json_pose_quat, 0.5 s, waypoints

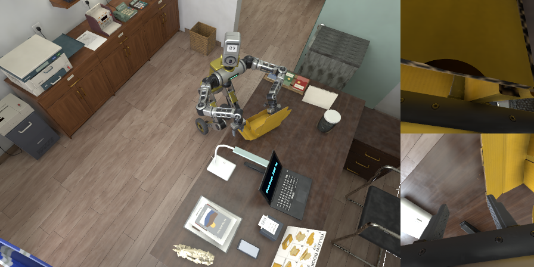R 528 -282 903, 19 -1 -98, 6 100 0, 65. L 575 124 793, 63 -4 -77, 6 100 -1, 9. Base. Camera 1159 -1085 2540, -42 29 -86, 58 82 0
{"right": {"position": [0.528, -0.282, 0.903], "rotation": [0.095, 0.028, 0.995, -0.004], "gripper": 0.065}, "left": {"position": [0.575, 0.124, 0.793], "rotation": [0.335, 0.027, 0.942, -0.012], "gripper": 0.009}, "base": [0.000, 0.000, 0.000]}

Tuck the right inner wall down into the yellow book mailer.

{"right": {"position": [0.550, -0.249, 0.856], "rotation": [0.340, 0.030, 0.940, -0.009]}, "left": {"position": [0.576, 0.124, 0.786], "rotation": [0.341, 0.023, 0.940, -0.008], "gripper": 0.000}}
